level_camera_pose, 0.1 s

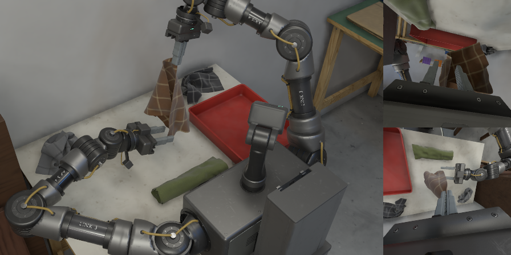R -17 821 1146, -21 94 -27, -58 -34 -74, 2. L -48 1071 1087, 79 31 53, -56 0 83, 41. Base. Camera 1212, 2 69 72, 100 -3 0
R496705536479594473442466426002 L488768522579531553444500583041 B500500500

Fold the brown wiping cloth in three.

R496705536479594473442466426001 L488768522579531553444500583001
